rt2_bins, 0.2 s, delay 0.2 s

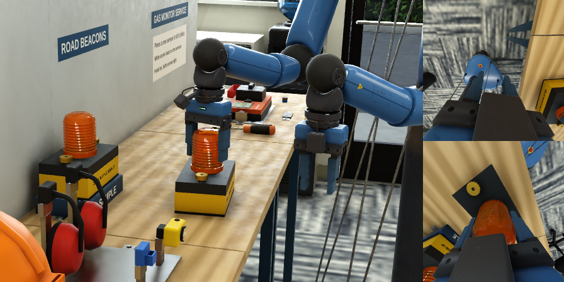R 504 -20 967, 0 0 -100, -62 79 0, 72. L 378 263 973, -1 0 -100, 71 -71 0, 43. Base. Camera 1061 1412 1426, -35 -90 -27, -93 36 3

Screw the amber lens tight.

0 128 128 128 128 128 132 32 128 128 128 128 128 128 139 128 128 128
